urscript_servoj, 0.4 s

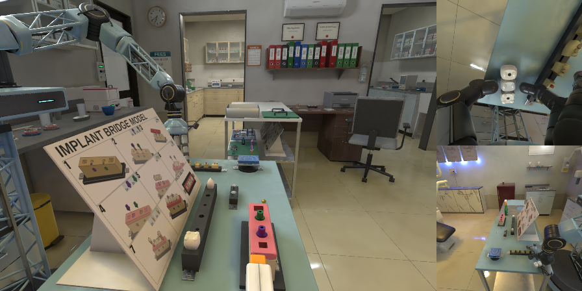R joints -84 69 -53 107 67 44 60, 518 403 876, 7 -14 -99, 43 -89 16, 38, tips 0 -32 157, 30 124 157, 0 29 160, -30 125 157. Torso joints 651. Camera 916 -481 1224, -23 93 -29, 97 23 -1
servoj([-1.4736, 1.2113, -0.9167, 1.8756, 1.1741, 0.7748, 1.0395])
rq_move(191)
set_thumb([0.000, -0.032, 0.157])
set_index([0.030, 0.124, 0.157])
set_middle([0.000, 0.029, 0.160])
set_ring([-0.030, 0.125, 0.157])
set_torso([0.651])

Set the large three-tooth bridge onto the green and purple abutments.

servoj([-1.4738, 1.2131, -0.9150, 1.8743, 1.1756, 0.7723, 1.0399])
rq_move(209)
set_thumb([0.000, -0.026, 0.157])
set_middle([0.000, 0.024, 0.160])
